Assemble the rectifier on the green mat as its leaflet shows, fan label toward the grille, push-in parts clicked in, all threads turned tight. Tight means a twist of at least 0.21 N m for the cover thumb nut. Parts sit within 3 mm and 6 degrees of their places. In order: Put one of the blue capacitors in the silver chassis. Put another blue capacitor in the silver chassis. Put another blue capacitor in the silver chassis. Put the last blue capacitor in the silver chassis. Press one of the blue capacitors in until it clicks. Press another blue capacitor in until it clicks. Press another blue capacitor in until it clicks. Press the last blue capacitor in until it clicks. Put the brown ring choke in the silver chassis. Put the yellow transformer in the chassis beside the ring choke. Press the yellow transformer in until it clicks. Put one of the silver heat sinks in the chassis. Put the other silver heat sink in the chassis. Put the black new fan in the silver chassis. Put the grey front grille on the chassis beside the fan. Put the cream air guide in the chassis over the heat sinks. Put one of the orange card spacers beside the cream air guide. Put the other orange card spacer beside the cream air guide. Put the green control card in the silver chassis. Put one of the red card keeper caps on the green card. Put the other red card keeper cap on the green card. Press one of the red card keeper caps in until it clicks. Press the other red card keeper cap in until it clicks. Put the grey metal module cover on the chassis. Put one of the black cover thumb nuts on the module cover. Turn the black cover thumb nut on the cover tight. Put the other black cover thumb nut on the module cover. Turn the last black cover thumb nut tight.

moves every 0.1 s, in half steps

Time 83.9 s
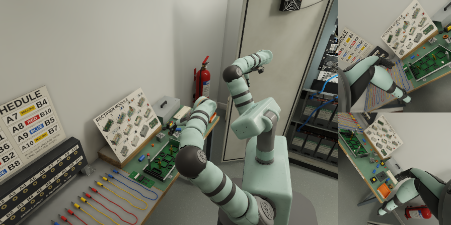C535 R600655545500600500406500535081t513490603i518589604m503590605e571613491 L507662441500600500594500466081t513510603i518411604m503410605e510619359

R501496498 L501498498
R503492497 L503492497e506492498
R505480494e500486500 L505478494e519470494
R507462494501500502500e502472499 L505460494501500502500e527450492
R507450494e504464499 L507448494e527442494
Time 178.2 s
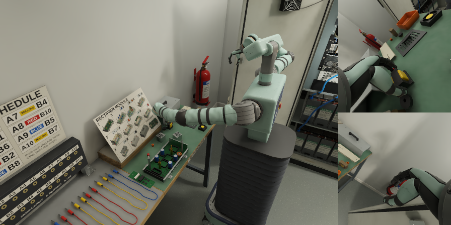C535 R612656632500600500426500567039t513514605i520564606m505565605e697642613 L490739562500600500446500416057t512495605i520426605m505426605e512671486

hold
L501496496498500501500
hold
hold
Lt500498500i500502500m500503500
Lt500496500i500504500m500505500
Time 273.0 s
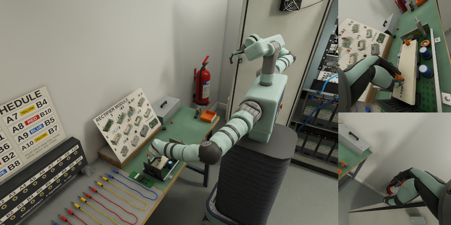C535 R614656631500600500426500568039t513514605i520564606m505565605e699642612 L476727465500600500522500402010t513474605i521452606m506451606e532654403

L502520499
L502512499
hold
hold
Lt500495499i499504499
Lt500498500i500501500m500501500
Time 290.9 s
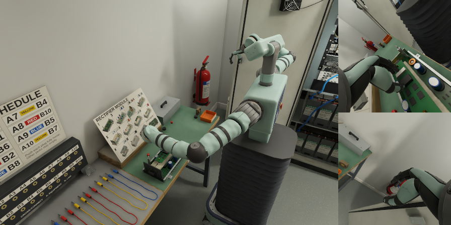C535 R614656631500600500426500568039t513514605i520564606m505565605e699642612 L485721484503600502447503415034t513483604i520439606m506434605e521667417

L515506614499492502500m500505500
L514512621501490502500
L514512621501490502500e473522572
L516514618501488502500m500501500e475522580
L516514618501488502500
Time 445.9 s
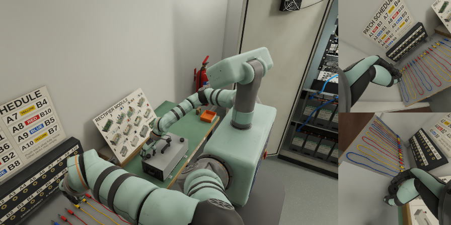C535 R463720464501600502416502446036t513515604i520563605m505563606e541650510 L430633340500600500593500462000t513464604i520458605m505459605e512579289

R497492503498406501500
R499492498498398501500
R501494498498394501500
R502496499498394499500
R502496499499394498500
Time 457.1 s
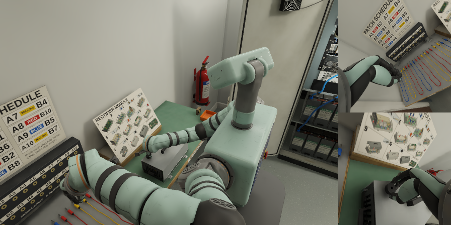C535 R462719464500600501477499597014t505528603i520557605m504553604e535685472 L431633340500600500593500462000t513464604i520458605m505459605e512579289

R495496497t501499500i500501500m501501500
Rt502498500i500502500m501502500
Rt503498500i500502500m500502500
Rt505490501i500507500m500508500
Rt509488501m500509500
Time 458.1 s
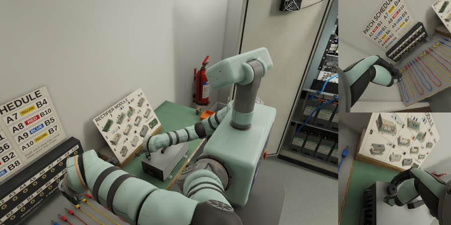C535 R461719464500600501466500594037t512515605i520563605m505564605e535683476 L430633340500600500593500462000t513464604i520458605m505459605e512579289

R504498501498416501500m500499500
R504498501498402501500e531438608
R504498501500396500500
R504496501499396498500
R504496501498396499500
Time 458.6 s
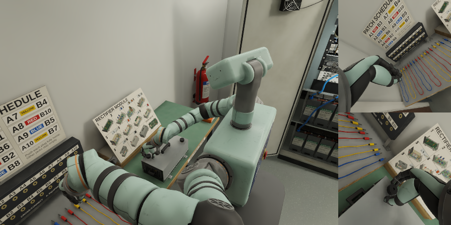C535 R462719464501600502405500533036t512515605i520563605m505563605e543669501 L430633340500600500593500462000t513464604i520458605m505459605e512579289

R504496501498402501500
R504496501498418501500
R502494501498440501500
R501494502498470501500
hold
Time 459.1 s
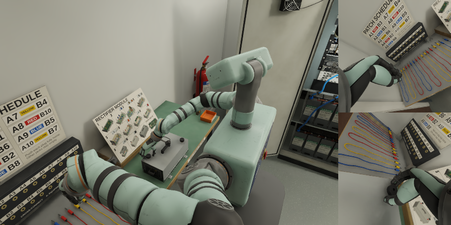C535 R462719464500600502405500469036t512515605i520563605m505563605e545657509 L430633340500600500593500462000t513464604i520458605m505459605e512579289

hold
Rt500502500i500499500m500498500
Rt500506500i500496500m500495500
Ri500496500m500495500
Rt500505500i500496500m500495500
Rt500505500i500496500m500500499
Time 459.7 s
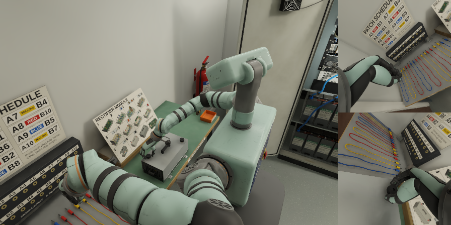C535 R462719464500600501405500469026t512521605i520559605m505560606e545657509 L430633340500600500593500462000t513464604i520458605m505459605e512579289

Rt500505499i500496500m500501499
Rt500505500i500496500
Rt501510497i500496499m500494499
Rt503522491i499489496m499487496
Rt505533483i498483493m499482493
R502496501500502500500t505533483m499482493
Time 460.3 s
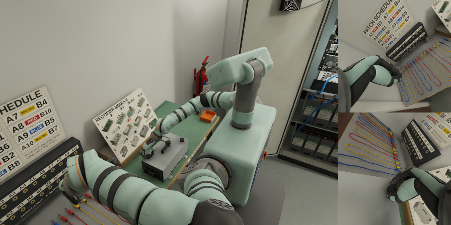C535 R462719464500600501405500469019t512526604i521555604m505559605e545657509 L430633340500600500593500462000t513464604i520458605m505459605e512579289

R502496499500522500500i497484495
R502496499500548500500m500482493
R502496499500558500500
R501496502501558502500m499481492
R499496504501554502500e491526478
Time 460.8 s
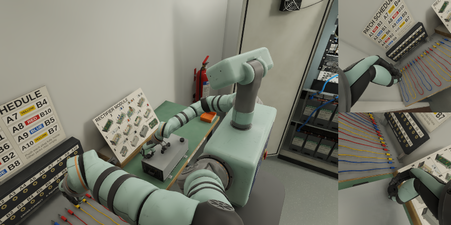C535 R462719463500600501400500507017t505527603i522553605m506560605e545665505 L430633340500600500593500462000t513464604i520458605m505459605e512579289

R500496506500548500500t514532483
R500496508500532500500
hold
R503496512t511531484i497490495m500479491
hold
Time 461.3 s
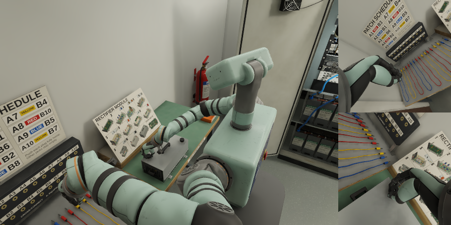C535 R462719462500600500404500529014t510528603i521550604m504560605e544668502 L430633340500600500593500462000t513464604i520458605m505459605e512579289

Rt509526487i497491496m500482492
Rt503512496i499496499m500492498
Rt499500500i500500501m500501500
Rt499499500i500501500
Rt500499500i499501500m500501500
Rt500498499i499501499m500501499 Lt500497499
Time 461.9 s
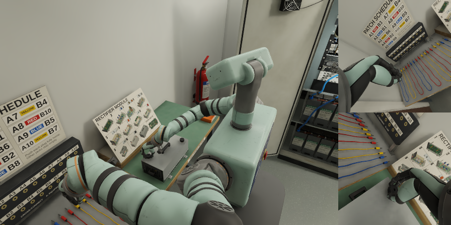C535 R462719463500600500405500530020t510525604i522554605m504562606e544668502 L430633340500600500593500462000t513464604i520458605m505459605e512579290

Rt500496499i499503499m500504499
Rt501487500i499510500m500509500
Rt502480501i499517500m501514501
Rt502482501i498520500m501515500
Ri499512500m501509500
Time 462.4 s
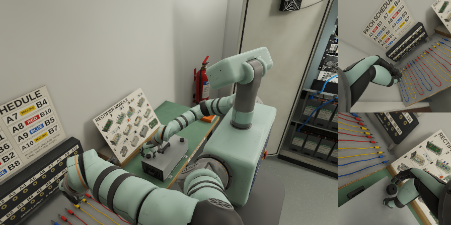C535 R462719464500600501405500530054t512507604i521572605m505576606e544668502 L430633340500600500593500462000t513464604i520458605m505459605e512579289

Rt501496500i499504500m500502499
R502494499m500498500
R509476502m500497500
R518450503
R542430509
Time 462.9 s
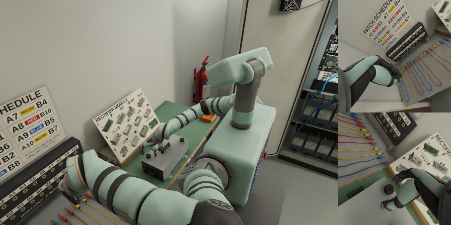C535 R463714464500600501405500530061t513503604i520576605m505577605e544666504 L430633340500600500593500462000t513464604i520458605m505459605e512579289

R572420517
R585420519e552456549
R582428518e548452544
R567442516
R551456510
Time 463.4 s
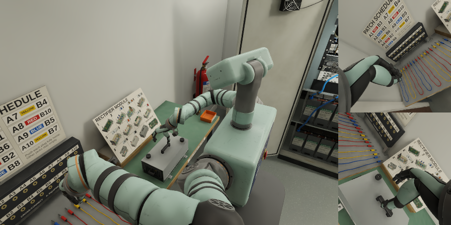C535 R482695469499600501405499530061t513503604i520576605m505576605e557655515 L430633340500600500593500462000t513464604i520458605m505459605e512579289

R531474506
hold
R502496501
hold
hold
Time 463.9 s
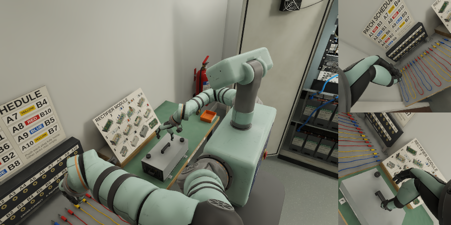C535 R486691469500600501405500530061t513503604i520576605m505576605e559652517 L430633340500600500593500462000t513464604i520458605m505459605e512579289

hold
hold
hold
hold
hold
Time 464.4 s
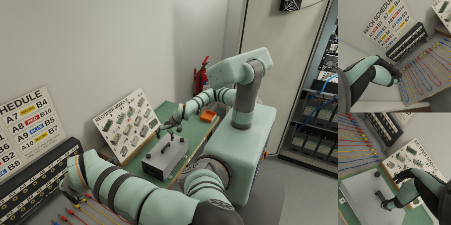C535 R486691469500600501405500530061t513503604i520576605m505576605e559652517 L430633340500600500593500462000t513464604i520458605m505459605e512579289

hold
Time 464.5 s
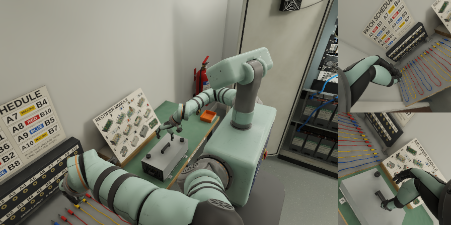C535 R486691469500600501405500530061t513503604i520576605m505576605e559652517 L430633340500600500593500462000t513464604i520458605m505459605e512579289

hold
hold
hold
Lt500496499
hold
hold
hold
hold
hold
hold
hold
hold
hold
hold
hold
hold
hold
hold
hold
hold
hold
hold
hold
hold
hold
hold
hold
hold
Lt501497498
hold
Lt501497499
hold
hold
hold
hold
hold
hold
hold
hold
hold
hold
hold
hold
hold
hold
hold
hold
hold
hold
hold
hold
hold
hold
hold
hold
hold
hold
hold
hold
hold
hold
Lt501496499
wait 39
Lt500497498
hold
hold
Lt501497499
hold
hold
hold
hold
hold
hold
hold
hold
hold
hold
hold
hold
hold
Lt501496499
done
